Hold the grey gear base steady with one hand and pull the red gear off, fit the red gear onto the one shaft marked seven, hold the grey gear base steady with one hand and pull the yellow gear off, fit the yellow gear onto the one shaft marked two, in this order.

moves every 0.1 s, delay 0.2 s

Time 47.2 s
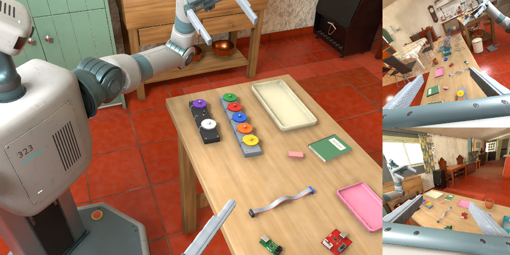C542 R526608307551520583579527445128e438659264 L527607459543534417410525464128e487665536

R498499500 L498499500
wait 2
Re500500501 Le499501499
R499500499
Re498498501 Le497501498
Re497498501 Le497501497
Re496497501 Le496501497
Re496497501 L499500500e495501496
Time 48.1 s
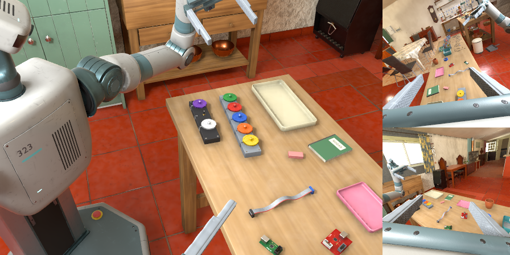C542 R526608307551520583579527445128e438659264 L527607459543534416410525464128e486665535

Re496496501 Le494501496
Re495495502 Le494501495
Re495495502 Le493501494
R498500500e494494502 L498500499e492500493
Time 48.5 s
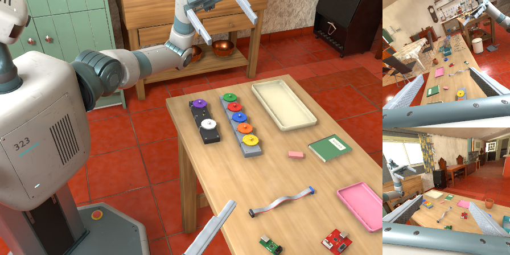C542 R526608307551520583579527445128e436658264 L527607459543534416410525464128e485665534

Re493494503 L498500499e491500492
Re493493503 Le490500492
Re493492503 Le490500491
Re493492503 Le489500490
